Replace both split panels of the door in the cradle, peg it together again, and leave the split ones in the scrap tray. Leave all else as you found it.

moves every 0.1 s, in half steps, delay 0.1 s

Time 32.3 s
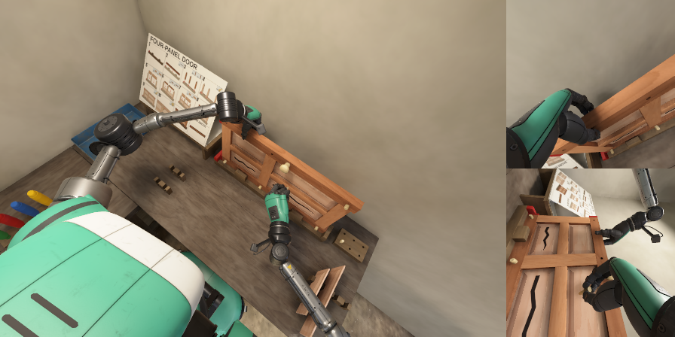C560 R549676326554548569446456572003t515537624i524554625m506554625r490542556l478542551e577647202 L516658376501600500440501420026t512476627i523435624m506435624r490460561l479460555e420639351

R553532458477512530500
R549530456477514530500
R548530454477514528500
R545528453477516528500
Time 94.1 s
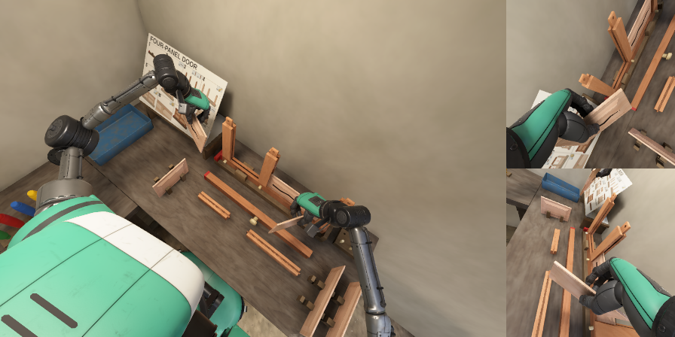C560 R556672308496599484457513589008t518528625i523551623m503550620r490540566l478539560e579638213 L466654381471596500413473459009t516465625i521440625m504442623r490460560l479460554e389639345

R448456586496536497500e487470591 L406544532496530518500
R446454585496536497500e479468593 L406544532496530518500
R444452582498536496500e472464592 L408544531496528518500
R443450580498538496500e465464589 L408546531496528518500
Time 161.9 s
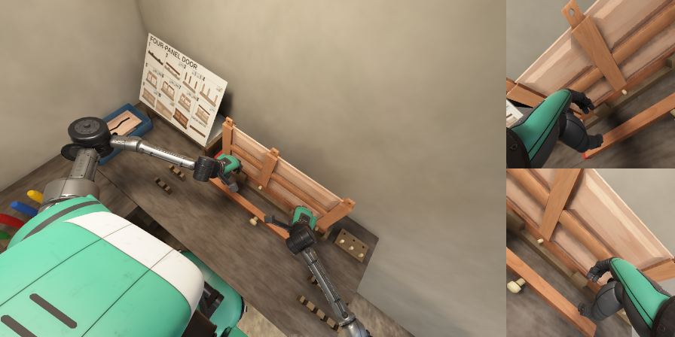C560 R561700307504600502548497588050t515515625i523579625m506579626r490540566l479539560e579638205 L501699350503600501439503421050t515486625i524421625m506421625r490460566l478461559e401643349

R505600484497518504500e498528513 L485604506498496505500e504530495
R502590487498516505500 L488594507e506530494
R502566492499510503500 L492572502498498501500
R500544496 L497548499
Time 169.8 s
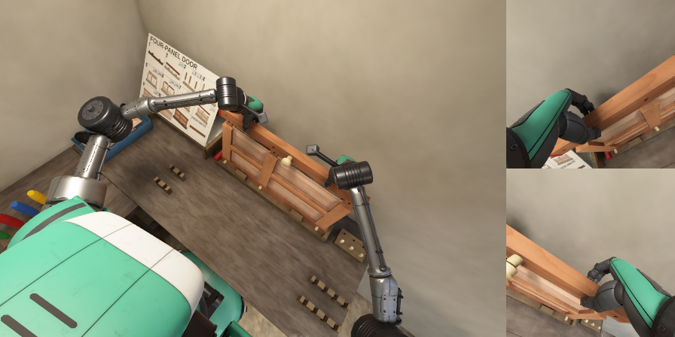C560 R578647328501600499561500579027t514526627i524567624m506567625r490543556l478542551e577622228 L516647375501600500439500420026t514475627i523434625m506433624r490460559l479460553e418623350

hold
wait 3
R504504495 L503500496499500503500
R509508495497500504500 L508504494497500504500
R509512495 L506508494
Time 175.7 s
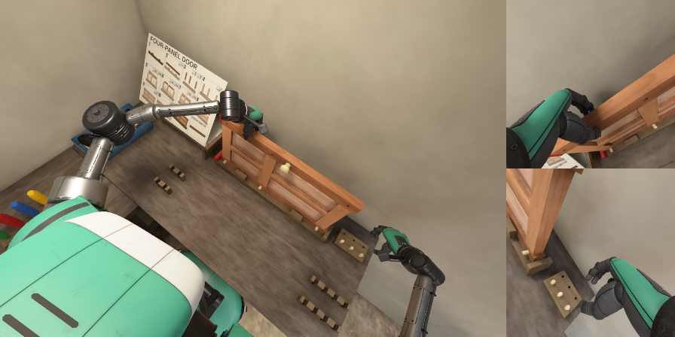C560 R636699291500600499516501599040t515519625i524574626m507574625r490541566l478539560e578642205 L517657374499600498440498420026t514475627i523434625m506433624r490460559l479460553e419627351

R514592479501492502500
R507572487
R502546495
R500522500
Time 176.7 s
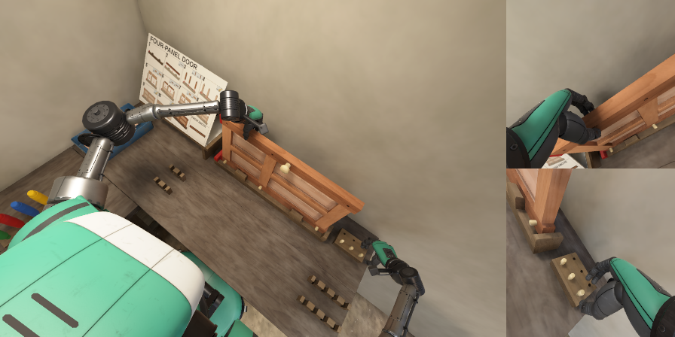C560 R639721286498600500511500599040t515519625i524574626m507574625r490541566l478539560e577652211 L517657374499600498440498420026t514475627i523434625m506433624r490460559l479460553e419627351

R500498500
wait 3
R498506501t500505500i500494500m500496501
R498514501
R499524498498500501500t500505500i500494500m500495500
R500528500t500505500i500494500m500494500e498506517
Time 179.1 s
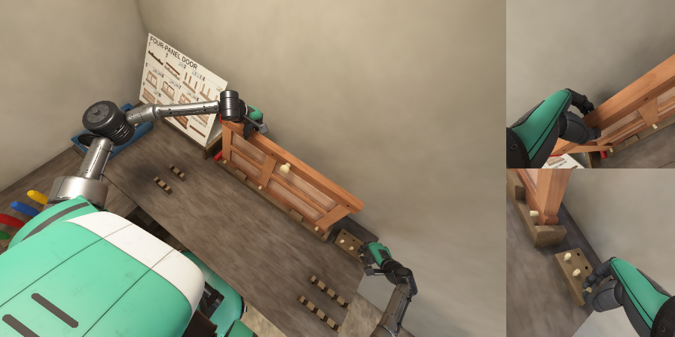C560 R639728286498600499511501599003t516537624i524553625m506556626r490540561l479539555e576654215 L517657374499600498440498420026t514475627i523434625m506433624r490460559l479460553e419627351

R497466499r500501497l500500498
R495446498
R485436501t500510497i499495498l500501499
R451440501497500499500r499501498l500501499
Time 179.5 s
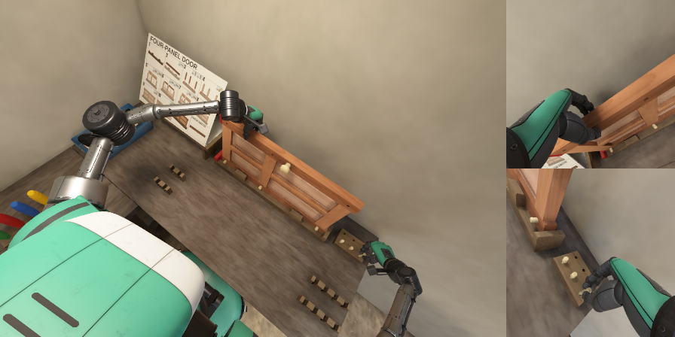C560 R638721286498600499511501599004t516536624i524553625m507556626r490541558l479539553e577651211 L517657374499600498440498420026t514475627i523434625m506433624r490460559l479460553e419627351

R414452500495500498500t500511496m499493496l500501499
R392464501494500497500t500513496i498494498m499492496l500501499
R384468503494500497500t500514495i498493497m499491496r500502499
R383470506496498497500t500515495l500501499
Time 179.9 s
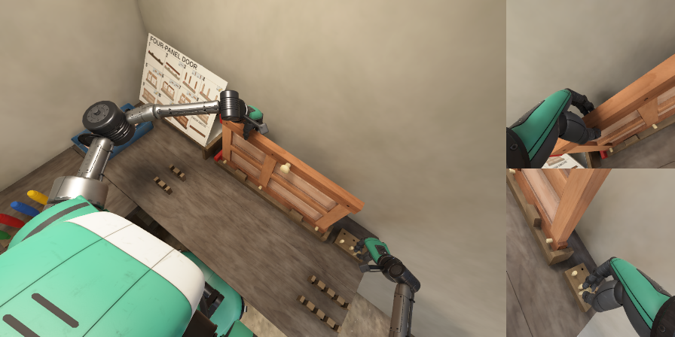C560 R623711286500600495511504599003t516537624i524553625m506556625r490542556l478541551e577644196 L517657374499600498440498420026t514475627i523434625m506433624r490460559l479460553e419627351

R385474509496498497500
R385476514498496496500
R384478516499496494500
R384480521502494492500
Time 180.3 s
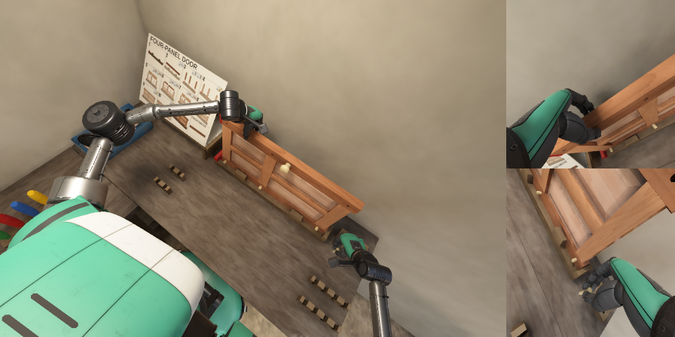C560 R599705287504600493510506599002t515537624i524552625m506556626r490543556l478542551e574640186 L517657374499600498440498420026t514475627i523434625m506433624r490460559l479460553e419627351

R385482527506492490500e500496500
R386484533510490490500e504498512
R388488541514490488500
R391494546517488484500t499509497i499496499m500493496
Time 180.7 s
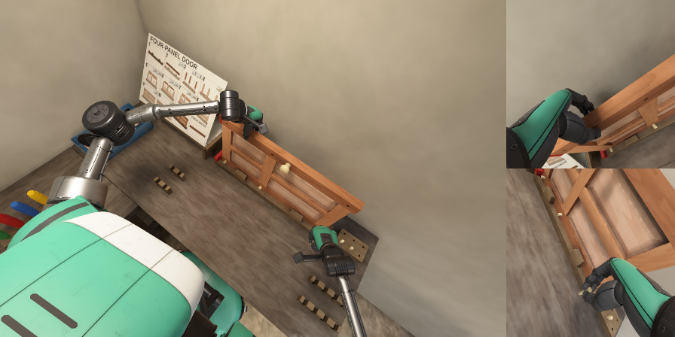C560 R576701292513599498506501600002t515537624i524552625m506556626r490543556l478542550e574639186 L517657374499600498440498420026t514475627i523434625m506433624r490460559l479460553e419627351

R397498553520484483500
R405502560524482481500
R413506562527482479500
R420504563529482478500t500510496m500492496
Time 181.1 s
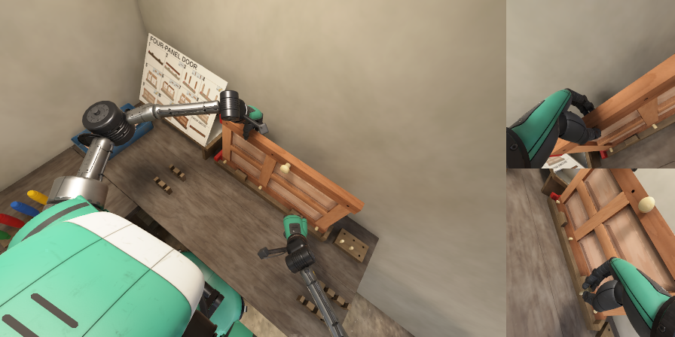C560 R555701304524596514494487599003t515537624i524552625m506556625r490543556l478542550e576644195 L517657374499600498440498420026t514475627i523434625m506433624r490460559l479460553e419627351

R423500564528482476500t500512496i498495498m500491496e500546568
R425494563527484474500t500514495i498494497e494546574
R426488564527484474500m499490495e487548575
R426482564527486474500t500512496i499495498m499491496e482548577
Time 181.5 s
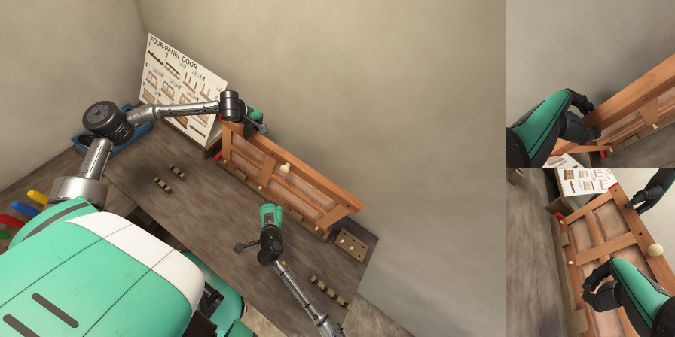C560 R538700318537586536479470593003t515537624i523552625m506556625r490543556l478542550e576654209 L517657374499600499440498420026t514475627i523434625m506433624r490460559l479460553e419627351

R425476563526486473500t500514495
R425468563525486471500i499494498m500490496
R426462562524488469500t500513496i499495498m500491496
R426458562524490469500t500514495i498494498m500490495e464520585
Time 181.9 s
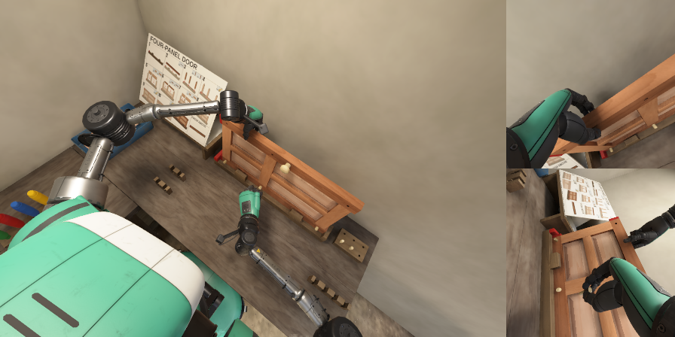C560 R523694332547569555462459583002t515537624i524552625m505556625r490543556l478542550e571664226 L517657374499600498440498420026t514475627i523434625m506433624r490460559l479460553e419627351

R426454562524490469500i498495498e462510586
R426448562524490469500e458504583
R428446561522492468500e455500581
R430440560522492468500e451492578
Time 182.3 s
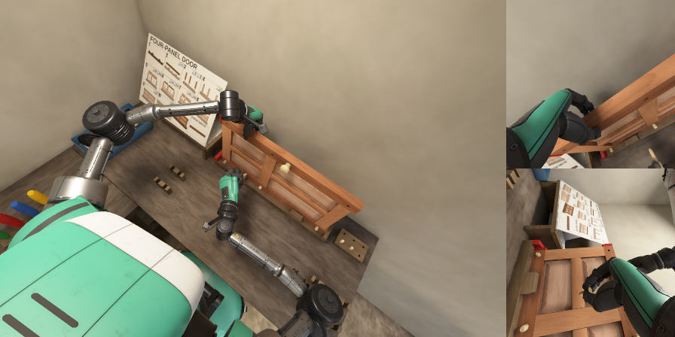C560 R508684346556546569447456572002t515537624i523551625m505556625r490543556l478542550e563667244 L517657374499600499440498420026t514475627i523434625m506433624r490460559l479460553e419627351

R429440558522492468500e451484574
R432436559522494468500e449478570
R434436560522494468500e447474567
R445440563521494471500e451472558
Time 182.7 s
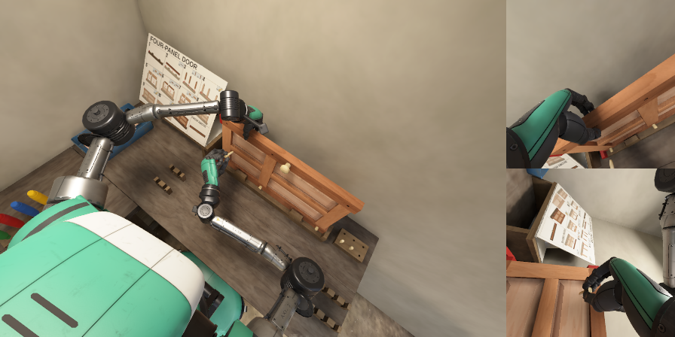C560 R493670359561521577434459563002t515537624i523552625m505556625r490543556l478542550e552664260 L517657374499600498440498420026t514475627i523434625m506433624r490460559l479460553e419627351

R460450565516494475500e459470547
R489468556509496484500
R510486540
R516498521
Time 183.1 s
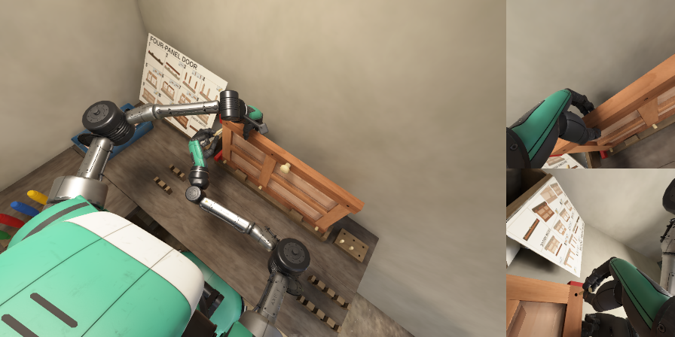C560 R484659372560500580425465556002t515537624i523552625m505556625r490543556l478542550e543658270 L517657374499600498440498420026t514475627i523434625m506433624r490460559l479460553e419627351

hold
hold
hold
hold
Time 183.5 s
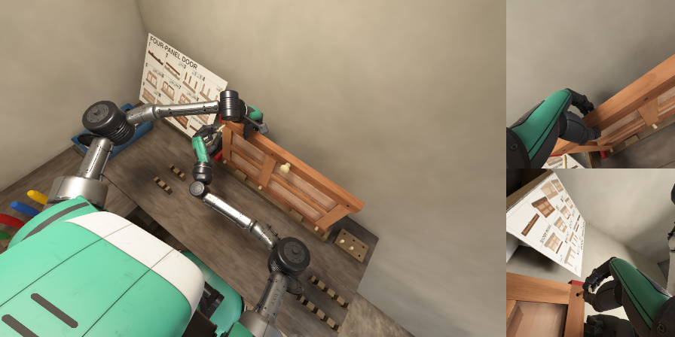C560 R486659375560500580425465556002t515537624i523552625m505556625r490543556l478542550e544658270 L517657374499600498440498420026t514475627i523434625m506433624r490460559l479460553e419627351

Rt499514495
hold
hold
hold
R505502502505494497500
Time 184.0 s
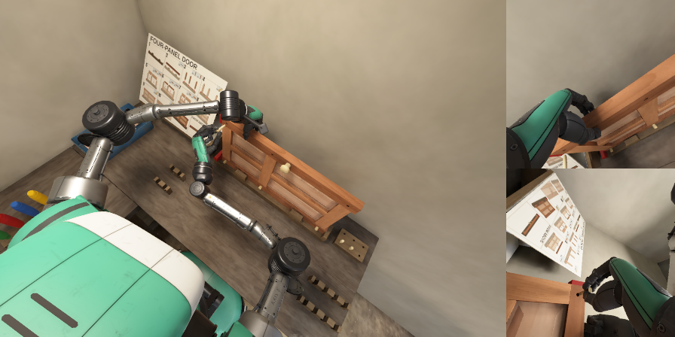C560 R486659375560500580425465556002t515537624i523551625m505556625r490543556l478542550e544658270 L517657374499600498440498420026t514475627i523434625m506433624r490460559l479460553e419627351

R509506504508490494500
R509506504506492494500
R505502502504494498500
R505500504t499514495m500489494
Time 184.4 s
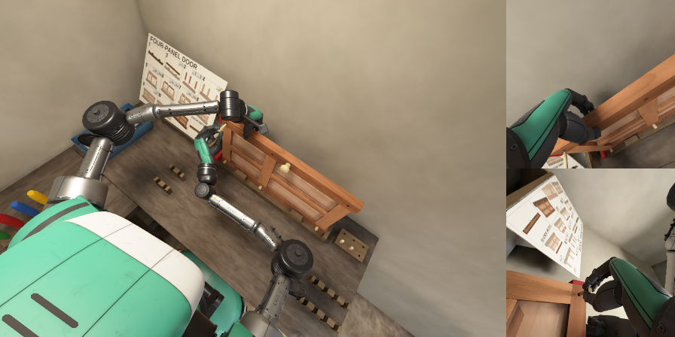C560 R488660376555495583421465551002t515537624i523551625m505556625r490543556l478542550e546658269 L517657374499600498440498420026t514475627i523434625m506433624r490460559l479460553e419627351

R506500508
R507498510
R507498510
hold
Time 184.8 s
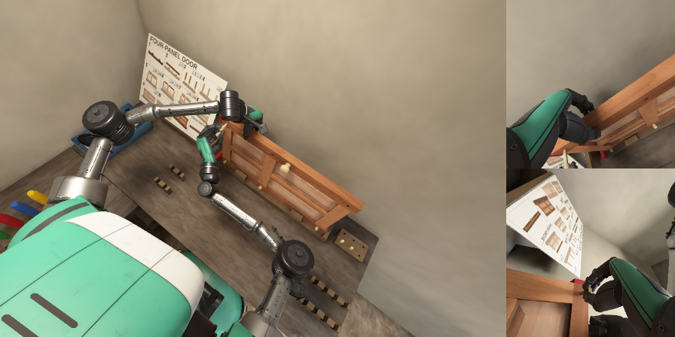C560 R489660377554495584421465550002t515537624i523551625m505556625r490543556l478542550e546658269 L517657374499600498440498420026t514475627i523434625m506433624r490460559l479460553e419627351

hold
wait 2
R504498507498504501500
R508498514496508502500
R508498516495510503500
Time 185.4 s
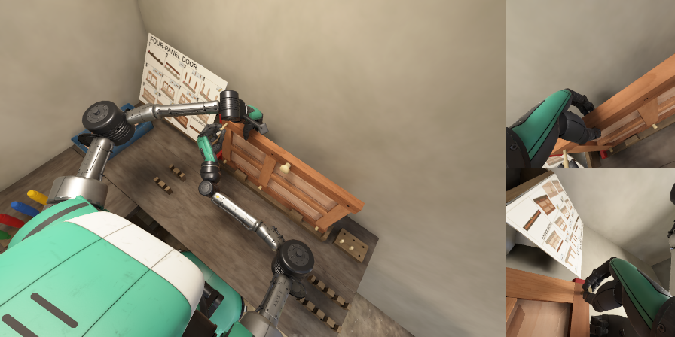C560 R490660378555495583421465551002t515537624i523551625m505556625r490543556l478542550e546657269 L517657374499600498440498420026t514475627i523434625m506433624r490460559l479460553e419627351

R510500515496510505500
R510498515497510504500
R510500515497510504500e486494512
R507500510496506502500
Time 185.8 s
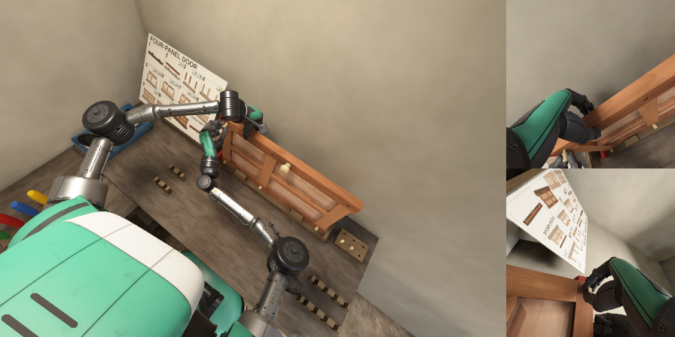C560 R492659382561499579426465557002t515537624i523551625m505556625r490543556l478542550e543658271 L517657374500600498440498420026t514474627i523433625m506433624r490460559l479460553e419627351

hold
hold
Rt499510496i499497498m500492496
R503500501t499503499i500499500m500497499
Rt500499500i500501500m500501500
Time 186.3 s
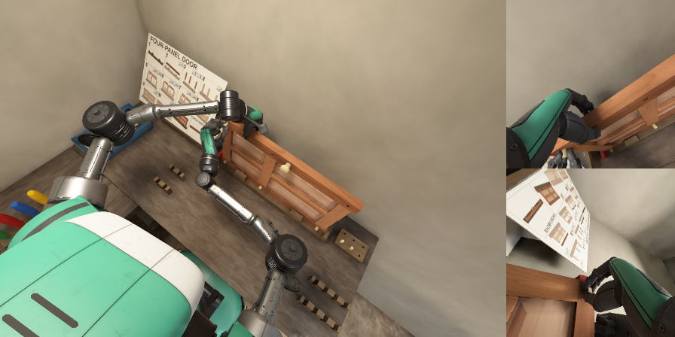C560 R492660383563501578427465559002t515537624i523551625m505556625r490543556l478542550e542656272 L517657374500600499440499420026t514474627i523433625m506433624r490460559l479460553e419627351

Rt500499500i500501500
Rt500498500i500502500m500502500
Rt500498500i500503500m500502500
Rt500494500i501508500m500506500r500499501l500499501
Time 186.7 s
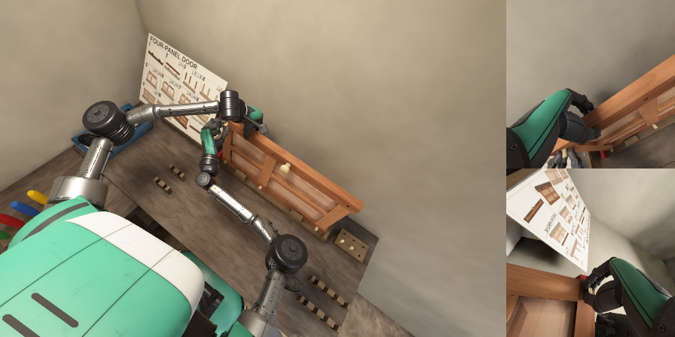C560 R493660383563501578428465559006t514535624i524553625m505558625r490543556l478542550e542656272 L517657374500600499440499420026t514474627i523433625m506433624r490460559l479460553e419627351

Rt500489500i501516500m501513500r500499502l501497503
Rt501492500i501519500m501514500r500498506l500499504
Ri500517500m501512500r500499504l501499503
Ri498512500m501508500r500498506l501500505
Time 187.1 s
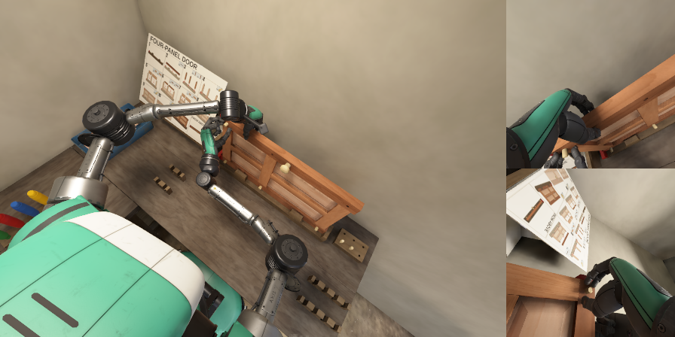C560 R493660383563501577428465559027t514526624i524566624m506568625r490542558l478539553e542656272 L517657374499600499440499420026t514474627i523433625m506433624r490460559l479460553e419627351

Rr500499505
Ri499503501m501502501l500500503
Ri500500501m501499501r500500502l500500502
Ri500498501m500498501
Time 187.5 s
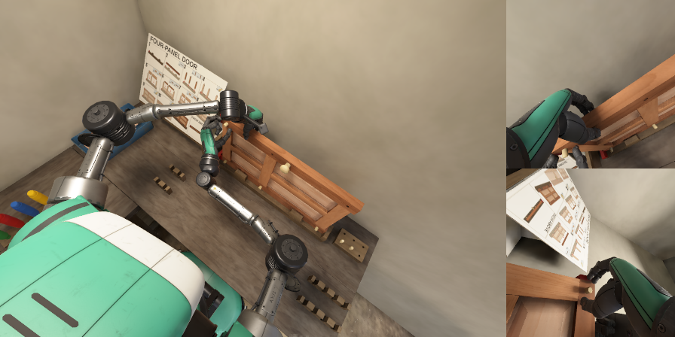C560 R493660383563501578427465559037t515525624i523577625m507575625r490540565l479539558e542656272 L517657375500600499440499420026t514474627i523433625m506433624r490460559l479460553e419627351

Ri500497501m500497501
Ri500496501m500496501
Ri501496500m500496500
Ri501495500
Ri501495500m499498500
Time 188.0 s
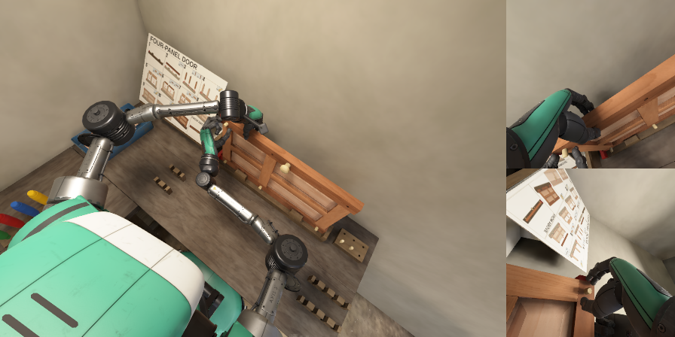C560 R492660383563501578427465559032t515525624i523573626m507571626r490540566l479539559e542656272 L517657374500600499440499420026t514474627i523433625m506433624r490460559l479460553e419627351

R502500499i500496500
R495500491
R488500482i500497499m500500499
R481500476i500499499
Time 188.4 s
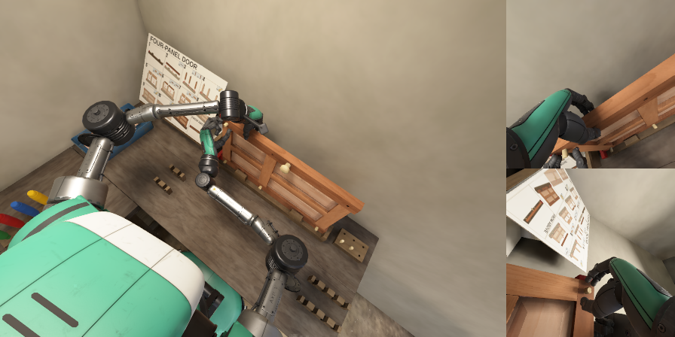C560 R492660381563501578428465559030t515525624i524569626m506569626r490540566l479539559e542657272 L517657374499600498440498420026t514474627i523433625m506433624r490460559l479460553e419627351

R481500476i500501500
R488500486
hold
hold
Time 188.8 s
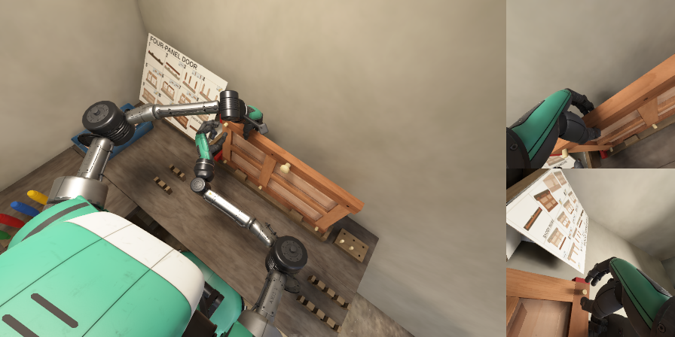C560 R489660378563501578428465559030t515525624i524569626m506570625r490540566l479539559e542658271 L517657374499600498440498420026t514474627i523433625m506433624r490460559l479460553e419627351

hold
R511502487498502505500 Lt500496499i500503499m500502499
R526506473495506512500 Lt499500500i500501500m500501500
R545512456490508519500e538508469 L500498500t500501500i500499500m500499500
R559514444485510526500e548508459 L500494500t500501500i500498500m500498500
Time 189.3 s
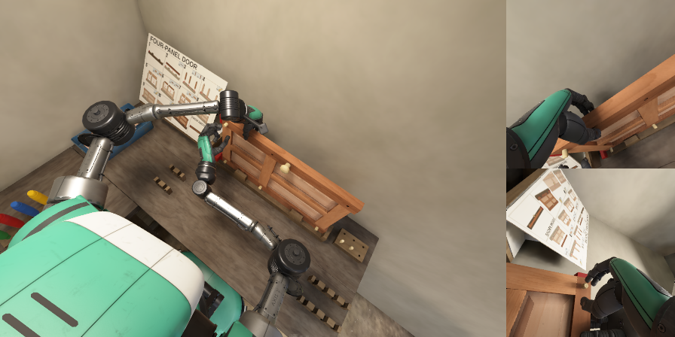C560 R493661374565506576431463562030t515525624i524569626m506570625r490540566l479539559e544659270 L517657374500600498440498420028t514475627i524433625m506433624r490460559l479460553e419627351

R568516437484512529500e554510449 L500482500t500502500i500497500m500497500
R573520432482514530500e553514442 L496468497t500503500i500497500m500497500
R574520431482514530500e553510438 L480456497t500508498i500492500m500491500r500500502l500500502
R574520431480514531500e551506434 L459454495t501511498i500487500m500486501r500499503l500502503
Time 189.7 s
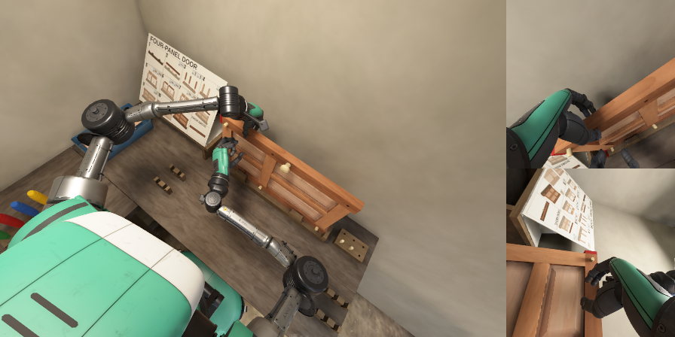C560 R507666360567529568445458572030t515525624i524569626m506570625r490540566l479539559e555661259 L516653374499600498439498420034t514478627i524429625m506429624r490460559l479460554e419626351

R576520430480514531500e548504429 L431468489t501513498i500483500m500483501r500500504
R576522430480514531500e547498423 L408482485i500489500r500499503l501501503
R575524428480512531500e546494417 L399492484498500501500t500504499i500496500m500496500r500500502
R577524427479512529500e544488413 L399492485i500502500m500501500r500500502
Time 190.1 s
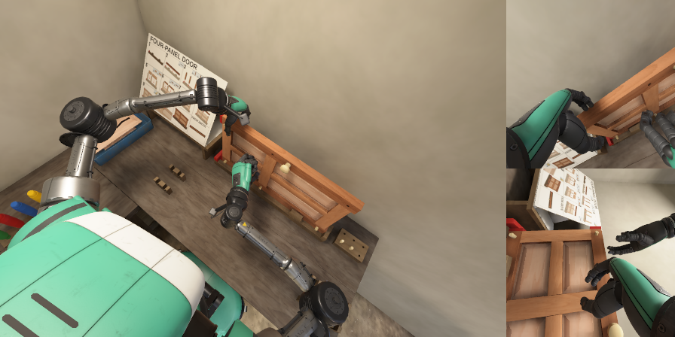C560 R523671346563553556461459582030t515525624i524569626m506570625r490540566l479539559e565662244 L501647372500600499440499420064t515491625i524412625m506411625r491460564l479462557e407625350

R579528427478512527500e540482409 L407494486i500503500m500503500l500500501
R580526428480510526500e533474403 L418494487m500504500r499500502l500500501
R578526429480510526500e527468402 L438496490
R575528428477508526500e521462403 L458498493l500499501
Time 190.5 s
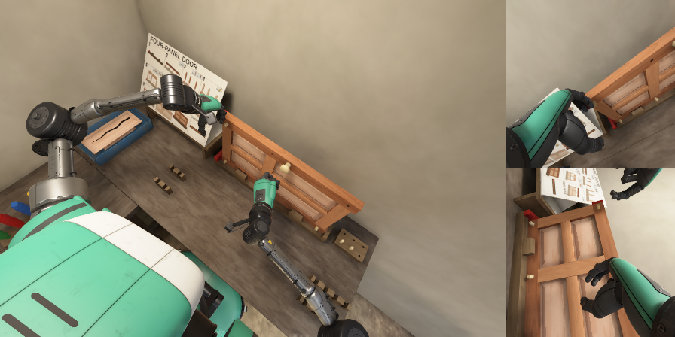C560 R539678330554572543475465590030t515525624i524569626m506570625r490540566l479539559e574658224 L482646369500600499440499420061t515491624i524415625m506415625r490460566l479462559e389626345

R576530430476508524500e513460405 L479500495
R578530429478508523500e506456404 L493498499
R578534429478506523500
R575534428477504521500
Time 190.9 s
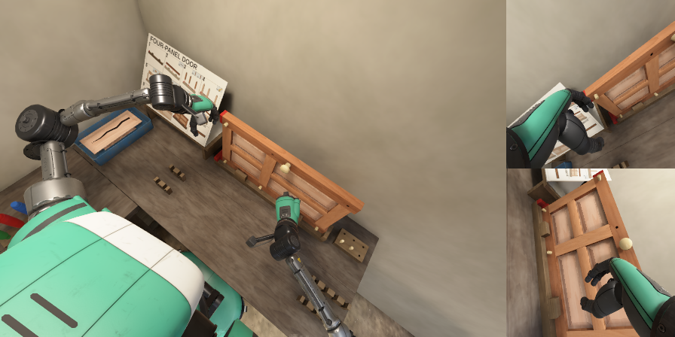C560 R555685314543586527486477596030t515525624i524569626m506570625r490540566l479539559e577650204 L478645369499600498440498420060t515491624i524415625m506416625r490460566l479461560e384627343

R576534430477504521500
R577536432479502520500 L500500500
R580536437481502519500
R585538443481504519500
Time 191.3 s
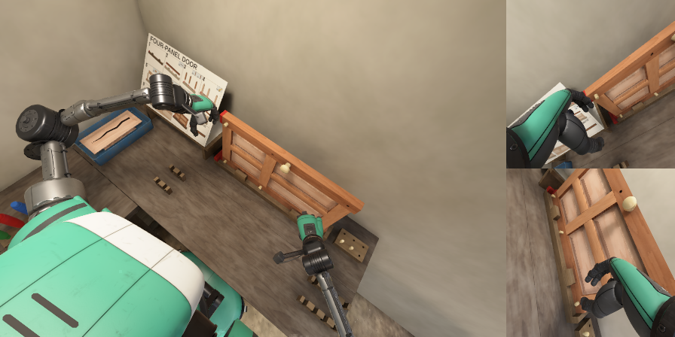C560 R570693299529595512490490599030t515525624i524569626m506570625r490540566l479539559e574642187 L478645369499600498440498420060t515491624i524415625m506416625r490460566l479461560e384627343

R593538453483506518500
R597538462487508518500
R600536472489508517500
R602536480492510515500
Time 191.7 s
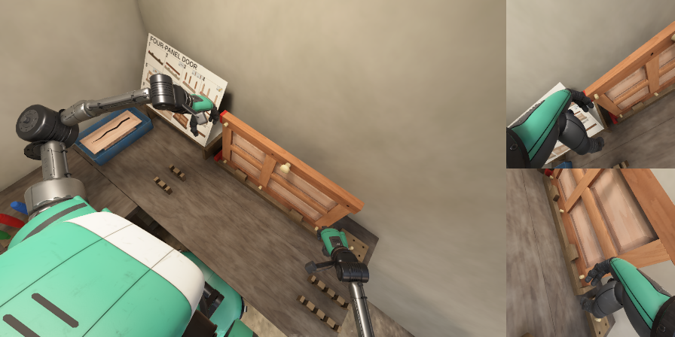C560 R590702289516599500495500600030t515525624i524569626m506570625r490540566l479539559e573639182 L478645369499600498440498420060t515491624i524415625m506416625r490460566l479461560e384627343

R604534492497510515500
R607532502499512514500
R608528511499512512500e517522561
R604528517503514510500e514526569
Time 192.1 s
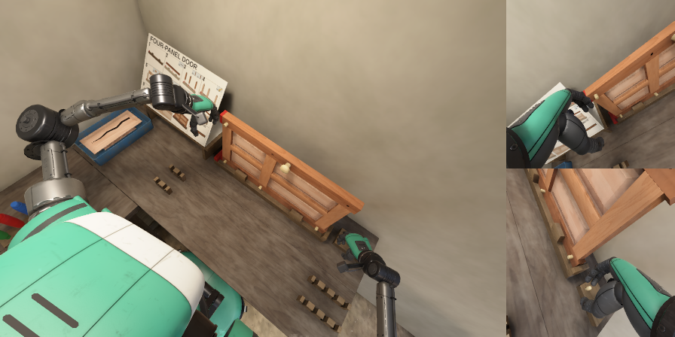C560 R611709288504600497502503600030t515525624i524569626m506570625r490540566l479539559e575643189 L478645369499600498440498420060t515491624i524415625m506416625r490460566l479461560e384627343

R594534523504514507500
R574546520503510505500
R543546513503506501500
R518538504502504499500
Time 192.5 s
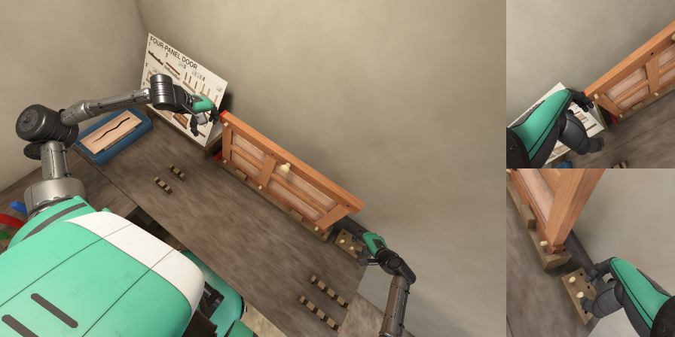C560 R629717293498600499510501600030t515525624i524569626m506570625r490540566l479539559e577650205 L478646369499600498440498420060t515491624i524415625m506416625r490460566l479461560e384627343

R504522498
R499508498
hold
hold
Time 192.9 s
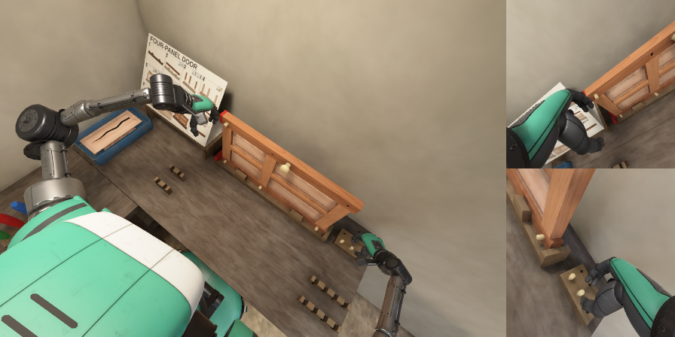C560 R630721293498600500511501599030t515525624i524569626m506570625r490540566l479539559e576653208 L478645369499600498440498420060t515491624i524415625m506416625r490460566l479461560e384627343

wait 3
L500500500
hold
hold
R500506500t500504501i500494500m500496501
R500514500
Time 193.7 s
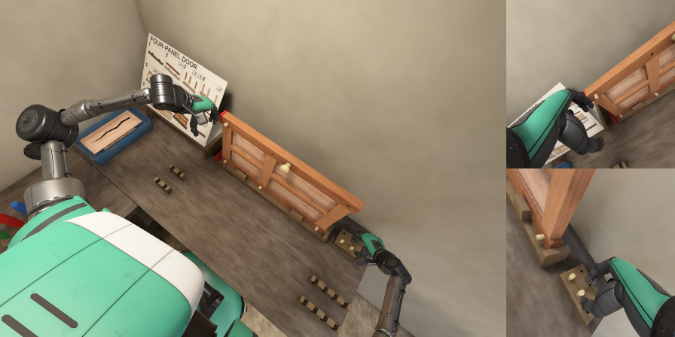C560 R630721293498600499511501599030t515525624i524569626m506570625r490540566l479539559e576653208 L478646369499600498440498420060t515491624i524415625m506416625r490460566l479461560e384627343

R500524500t500504500i500494500m500495500
R500528500498500501500t500506500i500494500m500494500
R500526500i500494500m500494500
R500518500t500505500i500494500m500494500
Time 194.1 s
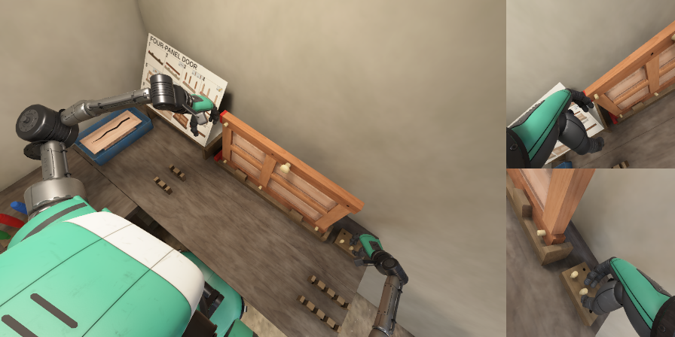C560 R629725293498600499511501599018t515530625i524562626m506564626r490540566l479539559e576655210 L478646369499600498440498420060t515491624i524415625m506416625r490460566l479461560e384627343

R500508500t500505500i500494500m500494500
R499502498t500505500i500494500m500494500
Rt500501500i500494500m500497500
Rt500507497i499497498m500497498
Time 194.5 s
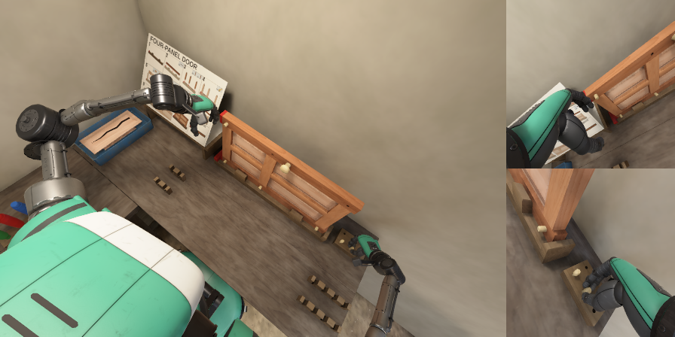C560 R630728293498600499511501599007t516535625i524555626m506557626r490540566l479539559e576656211 L479646369499600498440498420060t515491624i524415625m506416625r490460566l479461560e384627343

R500498500t501514495i498495497m500495496r500500497l500500498
R500486500t502519492i498494496m499492495l501500497
R500468500t501512496i499496498m499494497r500500497
R497448499502498499500i499495498r500500497l501501497
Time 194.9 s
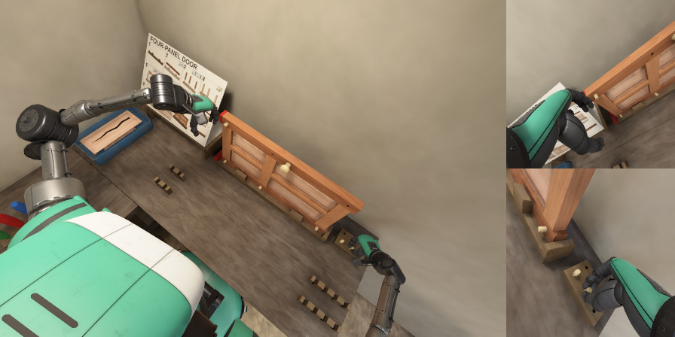C560 R629727293498600499511502599004t516537624i524553625m506557625r490540564l479539557e576655210 L479646369499600498440498420060t515491624i524415625m506416625r490460566l479461560e384627343

R489440497503496496500t500509497r500500497
R467450488508490489500t499509497r500500497l500500498
R443468483514482479500r500500497l500500498e493468413
R428482479518478475500t499510497l500500498e489462411
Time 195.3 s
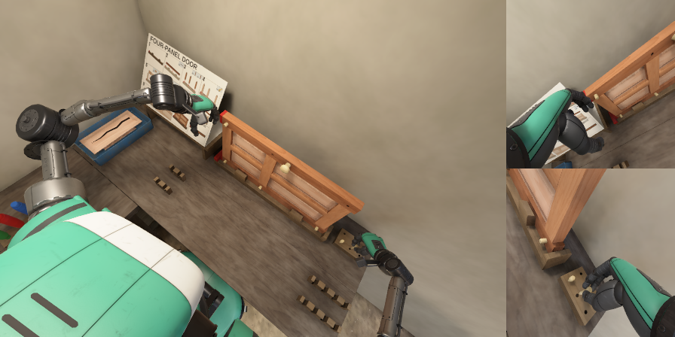C560 R627716292502600501507498600003t516537624i524553625m506557625r490540560l479540554e576651202 L479646369499600498440498420060t515491624i524415625m506416625r490460566l479461560e384627343

R423488480518478475500t500512496i498494498m500493497r500501498l500501498e484462418
R423490482518478475500t500514495m500492496e480468429
R425490486518478475500t500515495i498493498m500491496r500501499l500501499
R425490490520480474500i498493497r499501499l500501499
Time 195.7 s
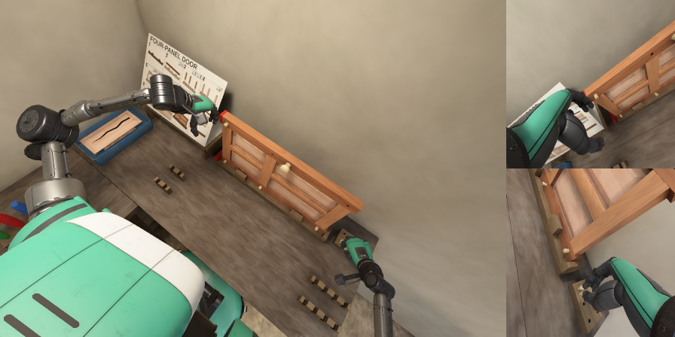C560 R612713288520597516490486598003t516538624i524553625m506557625r490541558l479541552e573643185 L478646369499600498440498420060t515491624i524415625m506416625r490460566l479461560e384627343

R426490494521480475500
R425486499521480475500
R427484507523480474500r500501499
R430482517524482476500
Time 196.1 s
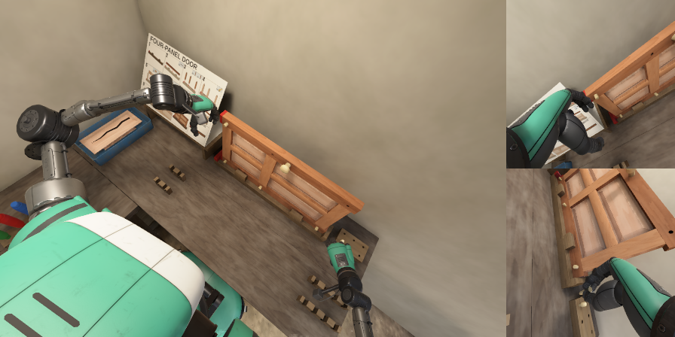C560 R597710287534588534473475593002t516538624i523553625m506557625r490542557l478542551e569637176 L478645369499600498440498420060t515491624i524415625m506416625r490460566l479461560e384627343

R431480528525484478500
R434472546527488479500t499512496i499494498r500501499
R436468563531490481500t499509497i499496499m500493497
R438462571529492482500
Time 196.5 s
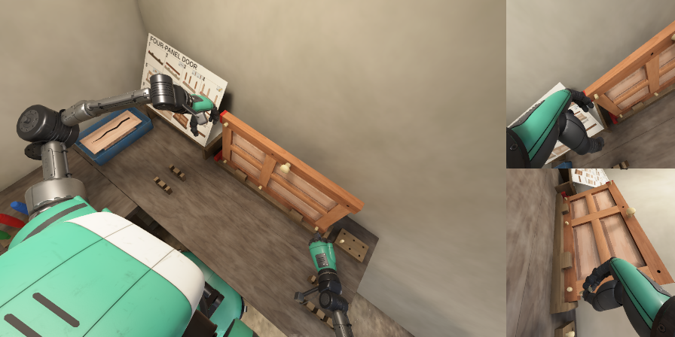C560 R583705294542573554457464583002t516538624i523553625m506557625r490543556l478542551e568637174 L478646369499600498440498420060t515491624i524415625m506416625r490460566l479461560e384627343

R435456573528494481500e518532543
R431450571525496478500t498509497e517532545
R428444565524496476500e515532546
R424448558520496478500
